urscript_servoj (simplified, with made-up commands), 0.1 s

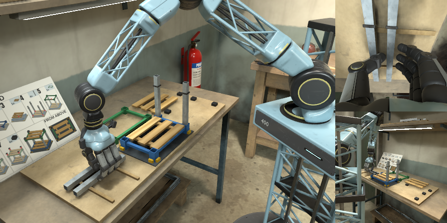R joints 42 50 31 95 -33 44 -118, 732 -245 65, 1 2 -100, -53 85 1, 28, tips 0 -27 176, 30 25 178, 0 24 178, -30 25 178. Torso joints 564. Base. Camera 831 584 718, -36 -81 -47, -91 41 -2
servoj([0.7336, 0.8808, 0.5457, 1.6518, -0.5746, 0.7746, -2.0568])
rq_move(209)
set_thumb([0.000, -0.027, 0.176])
set_index([0.030, 0.025, 0.178])
set_middle([0.000, 0.024, 0.178])
set_ring([-0.030, 0.025, 0.178])
set_torso([0.564])
set_base([0.000, 0.000, 0.0000])

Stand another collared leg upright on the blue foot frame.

servoj([0.7271, 0.8936, 0.5355, 1.6562, -0.5841, 0.7540, -2.0487])
set_thumb([0.000, -0.026, 0.176])
set_base([0.000, 0.000, -0.0002])
